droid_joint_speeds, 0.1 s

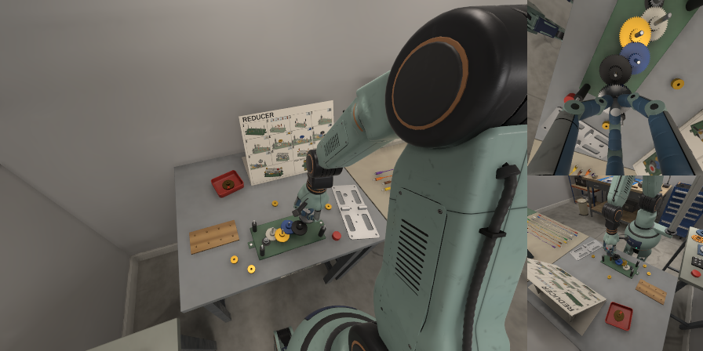R joints 2 20 128 0 28 -10, 374 -15 97, -1 0 -100, 99 14 -1, 9, tips 0 -12 146, 11 6 146, -12 6 146. Torso joints 316. Base. Camera 46 197 715, 65 -11 -76, -17 -99 0

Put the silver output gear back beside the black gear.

[0.00, 0.03, 0.00, 0.00, -0.04, 0.00, 1.00, 0.000, 0.000, 0.000, 0.000, 0.000, 0.000, 0.000, 0.000, 0.000, 0.000, 0.000, 0.000, 0.00]
